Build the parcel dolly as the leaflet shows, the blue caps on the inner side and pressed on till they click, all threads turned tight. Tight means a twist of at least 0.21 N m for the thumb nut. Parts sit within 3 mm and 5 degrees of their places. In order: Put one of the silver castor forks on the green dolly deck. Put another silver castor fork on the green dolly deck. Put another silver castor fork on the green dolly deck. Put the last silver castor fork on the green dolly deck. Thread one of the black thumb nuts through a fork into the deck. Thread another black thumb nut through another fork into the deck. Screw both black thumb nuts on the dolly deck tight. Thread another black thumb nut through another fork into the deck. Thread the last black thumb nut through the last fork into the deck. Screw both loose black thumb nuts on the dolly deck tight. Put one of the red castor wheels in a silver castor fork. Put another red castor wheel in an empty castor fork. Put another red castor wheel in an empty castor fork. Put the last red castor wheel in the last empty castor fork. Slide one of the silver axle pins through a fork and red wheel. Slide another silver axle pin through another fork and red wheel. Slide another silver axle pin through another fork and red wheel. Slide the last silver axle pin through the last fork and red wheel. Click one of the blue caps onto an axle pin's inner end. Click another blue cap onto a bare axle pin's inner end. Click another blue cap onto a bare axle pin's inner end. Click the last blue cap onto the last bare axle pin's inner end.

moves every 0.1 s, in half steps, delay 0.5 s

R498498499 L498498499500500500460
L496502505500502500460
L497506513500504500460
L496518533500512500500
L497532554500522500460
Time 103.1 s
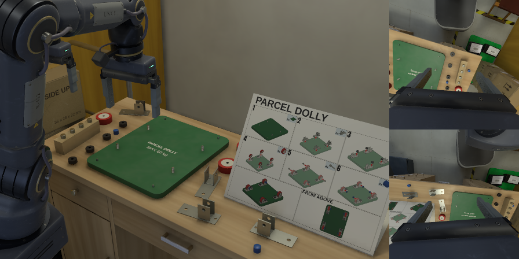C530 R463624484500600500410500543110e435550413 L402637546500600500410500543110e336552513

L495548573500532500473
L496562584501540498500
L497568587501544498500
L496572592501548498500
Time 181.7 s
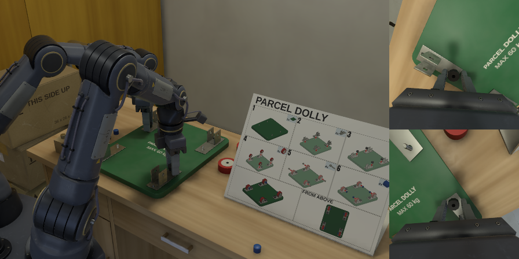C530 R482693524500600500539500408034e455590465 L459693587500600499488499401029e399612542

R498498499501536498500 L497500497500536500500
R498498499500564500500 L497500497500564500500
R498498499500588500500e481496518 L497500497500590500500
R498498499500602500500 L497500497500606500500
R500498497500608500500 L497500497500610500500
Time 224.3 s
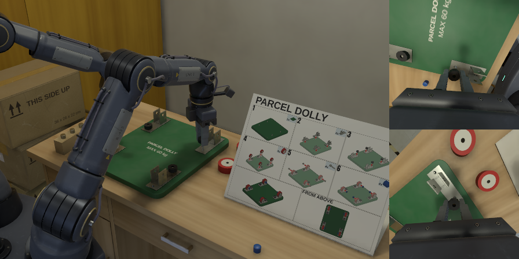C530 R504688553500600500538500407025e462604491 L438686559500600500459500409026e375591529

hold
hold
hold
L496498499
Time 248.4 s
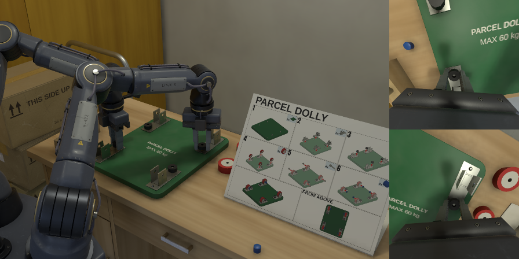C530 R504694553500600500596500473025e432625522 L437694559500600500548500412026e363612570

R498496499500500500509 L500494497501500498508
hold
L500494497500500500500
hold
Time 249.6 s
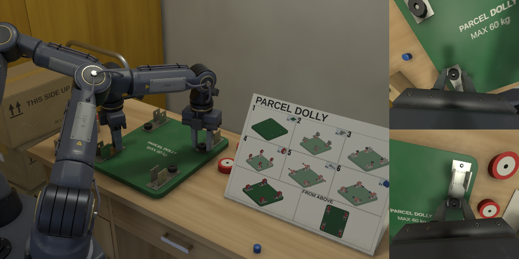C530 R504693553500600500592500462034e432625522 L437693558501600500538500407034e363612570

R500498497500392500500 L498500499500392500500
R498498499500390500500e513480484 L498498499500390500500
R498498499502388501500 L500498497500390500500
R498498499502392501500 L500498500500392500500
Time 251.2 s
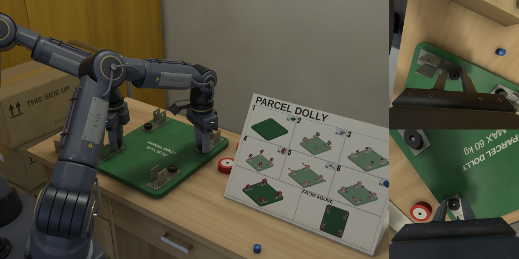C530 R504693553500600500436500577034e444610509 L437693558500600500510500600034e368598552

R498498499500392500500 L498498499501392498500
R500498500502390501500e525496482 L498498499501390498500
R498498499502392501500 L498498499500392500500
R498498499501392498500 L498500499500392500500
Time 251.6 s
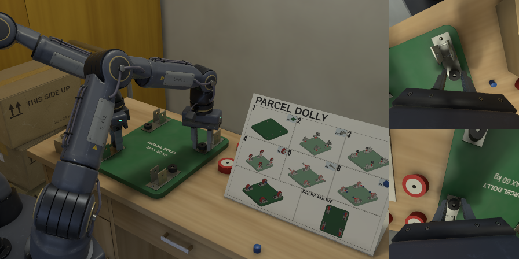C530 R504694553500600500400500510034e449607504 L437693558500600500437500578034e370596547

R498498499501392498500 L498500499500394500500
R498498499500392500500e523500485 L498500499500392500500
R498500499500390500500 L500498500501390498500
R498500499500394500500 L498498499501394498500
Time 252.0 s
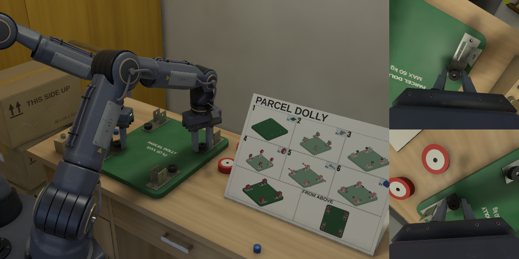C530 R504694553499600500423500436034e454606500 L437693558500600500401500510034e372594541

R498498499500410500500 L498498499500410500500
R500498500500432500487 L498500499500432500487
R500498500501464498500 L497500500500464500500
R498498499
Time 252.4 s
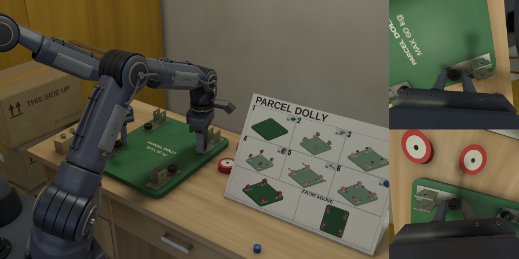C530 R504694553500600500489500401034e459605496 L437693558500600500422500438034e375593535

R496498499500498500500 L498498499500498500500
hold
hold
R498498499500504500500 L498498499500504500500
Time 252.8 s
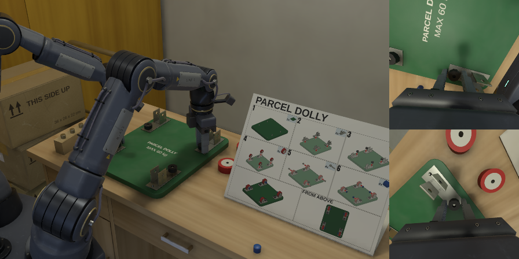C530 R504694553500600500538500408034e463605493 L437693558500600500461500408034e377592531

R498498499500524500500 L498498499500524500495
R498498499500550500500e486502514 L498498499500550500500
R498498499500578500500 L498498499500578500500
R498498499500598500500 L498498499500598500500
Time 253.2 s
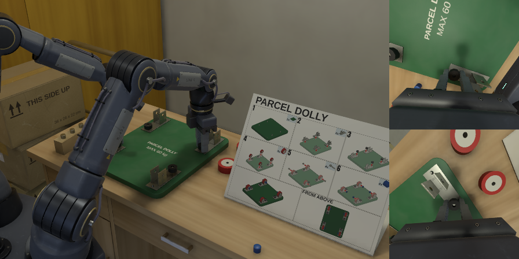C530 R504694553500600500539500408025e463605493 L437693558500600500462500408026e377592531

R498498499500606500500 L498498499500606500500e483506537
R498498499500608500500 L498498499500608500500
R498498499500608500500e473506524 L498498499500608500500
R498498499500608500500 L498498499500608500500
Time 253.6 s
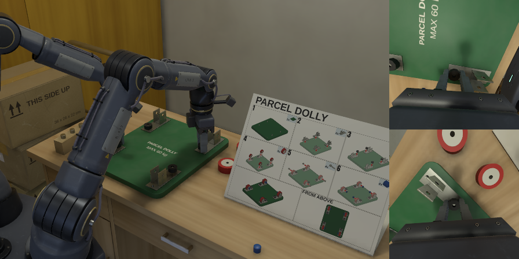C530 R504694553500600500507500400025e460605495 L437694558500600500434500425026e376593533

R498498499500610500500 L498498499500610500500
R498498499500608500500 L500498497500608500500
R498498499500608500500e474512526 L500498497500608500500
R498498499500610500500 L500498497500610500500
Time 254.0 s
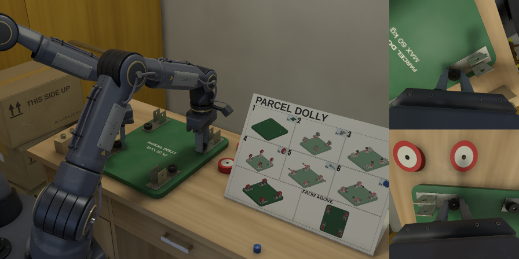C530 R504694553500600500437500423025e455605498 L437694558500600501400500491026e373594540

R498498499500610500500 L500498497500610500500
R498498499500608500500 L500498497500610500500
R498498499500608500500e476516527 L500498497500608500500
R498498499500610500500 L500496497500610500500
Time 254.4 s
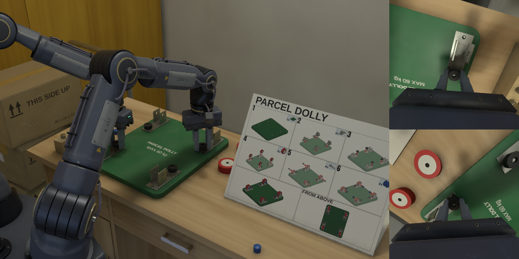C530 R504694553500600500401500490025e450607503 L437694558500600501423500563026e370596546

R498498499500608500500 L500496497500608500500
R498498499500610500500e477522525 L500496497502610501500
R498498499500608500500 L500496497502608501500
R498498499500610500500 L500496497500610500500
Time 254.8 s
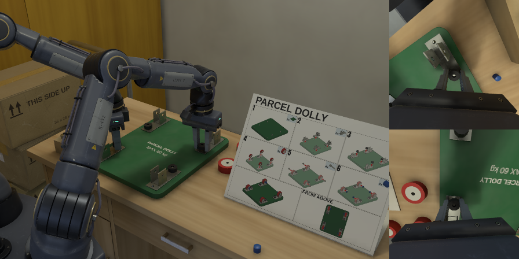C530 R504694553500600500422500563025e445609507 L437694559501600500490500600026e368598551

R498498499500610500500e481524523 L500496497500610500500
R498496499500610500500 L500496497500610500500
R498496499500608500500 L500496497500608500500
R498496499500610500500e485526522 L500496497500610500500
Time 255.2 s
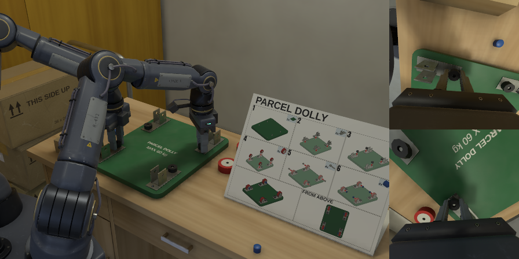C530 R504694553500600500489500599025e440613512 L437694559500600501563500578026e366601556

R498496499500610500500 L500496497500610500500
R498496499500602500500 L500496497500602500500
R498496499500566500500 L500496497500566500500
R498496499500526500500 L500496497500526500500
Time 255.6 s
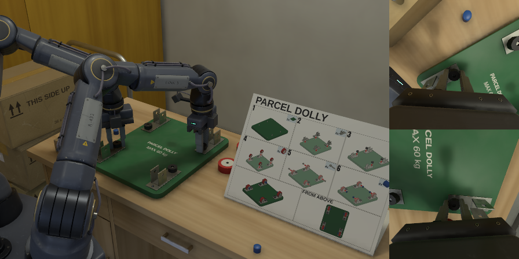C530 R504694553500600500562500578025e436617516 L437694559500600501599500511026e365604562

hold
hold
R498496499500542500500e494516511 L500496497500542500500e499516517
R498496499500582500500 L500496497500582500500
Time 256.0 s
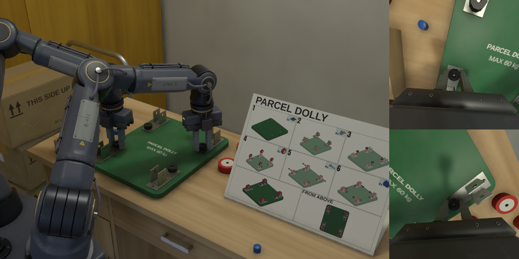C530 R504694553500600500597500524025e434621519 L437694559500600500585500448026e364608566

R498496499500588500500 L500496497500588500500
R498496499500566500500 L500496497500568500500
R498496499500536500500 L500496497500538500500
R498496499500514500500
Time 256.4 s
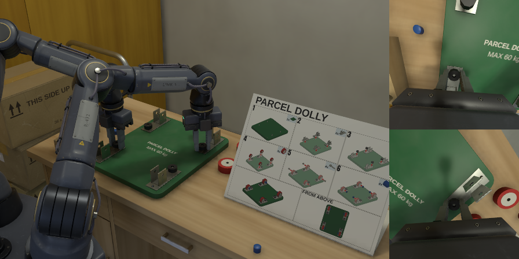C530 R504694553500600500599500511025e433622520 L437694559500600500578500437026e363609567

L500496497500502500500
hold
hold
R498496499500498500510 L500496497500498500510
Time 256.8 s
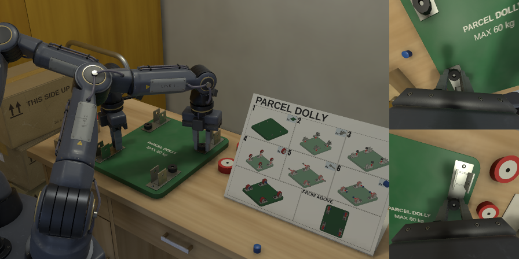C530 R504694553500600500593500463025e432625522 L437694559501600500539500408026e363612571

R498496499500498500509 L500496497500498500507
hold
hold
hold
L497500500
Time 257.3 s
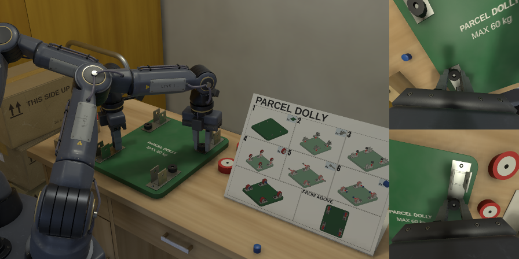C530 R504694553500600500592500462025e432625522 L437694559500600500538500407026e363612571

R500500497500496500500 L497500500500496500500
R500500497500476500500 L498500499500476500500
R498498499500452500500e505496497 L498498499500452500500
R498498499500424500500 L501498498500422500500
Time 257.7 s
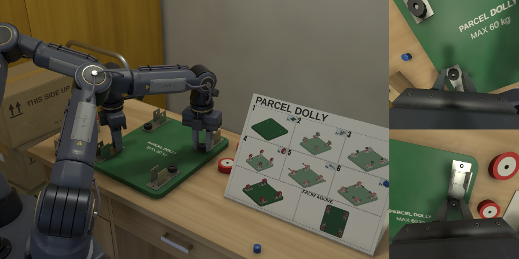C530 R504694553500600500593500463034e432624522 L437693558501600500538500408033e363612571

R500498497500404500500 L498498499500404500500
R501498498500392500500e514480486 L498498499500392500500
R500498497500390500500 L498498499500390500500
R498498499500390500500 L498500499500390500500
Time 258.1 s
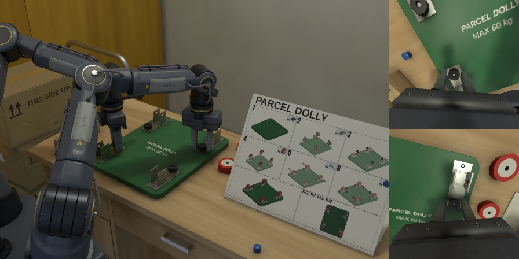C530 R503694553500600500596500473034e432624521 L437694558500600500548500412033e363611570

R498498499500390500500e517480483 L500498497500390500500
R500500500500390500500 L500498497500390500500
R498498499500392500500 L500498500500392500500
R500498497500390500500e519482482 L500498500500390500500
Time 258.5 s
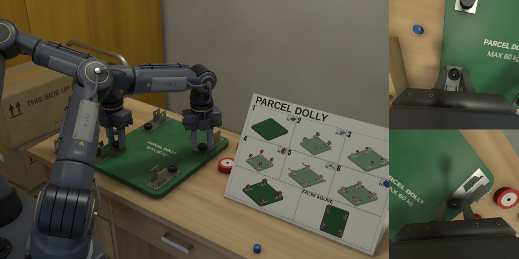C530 R504694553500600500592500539034e435619518 L437693558500600500593500462033e364607565

R500498497500390500500 L498498499500392500500
R498500499500390500500 L498500499500390500500
R498498499500392500500e523484480 L500500497500390500500
R498498499500390500500 L500498497500390500500
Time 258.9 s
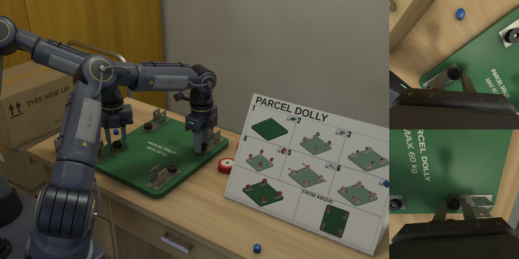C530 R504694553500600500537500593034e438615514 L437694558500600500592500539033e366603559

R498498499500390500500 L498498499500390500500
R498498499500390500500e523488480 L498498499500390500500
R500498500500392500500 L498498499500392500500
R498498499500392500500 L498498499500392500500
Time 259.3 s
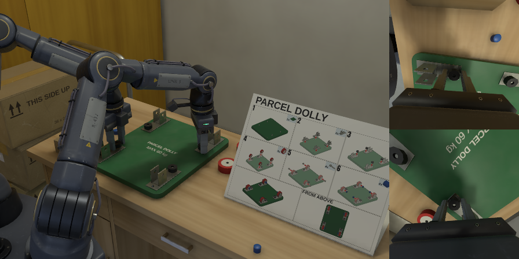C530 R503694553500600500462500592034e442611510 L437694559500600500539500592033e368599554

R498498499500390500500e525492482 L500500500500390500500e509494482
R498498499500390500500 L500500500500390500500
R500500500500390500500 L497500500500390500500
R500498497500390500500 L498498499501390498500
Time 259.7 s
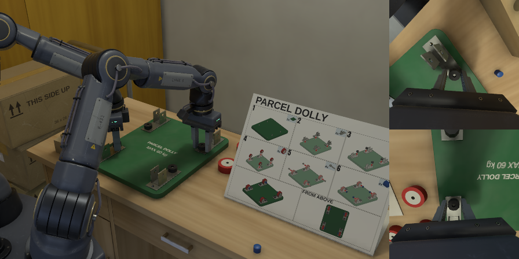C530 R504694553500600500408500539034e447608505 L437694558500600500463500593033e370597548

R500498497500394500500e522496482 L498498499501392498500
R498498499500410500500 L500498497500410500500
R497498500500432500487 L498500499500432500488
R498498499500462500500 L498500499500462500500
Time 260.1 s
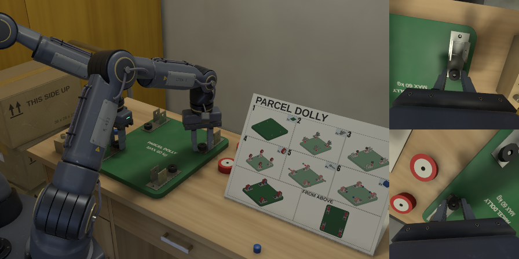C530 R503694553500600500407500463034e453606501 L437694559500600500408500540033e372595543

R498498499501486498500
L498498499
hold
hold
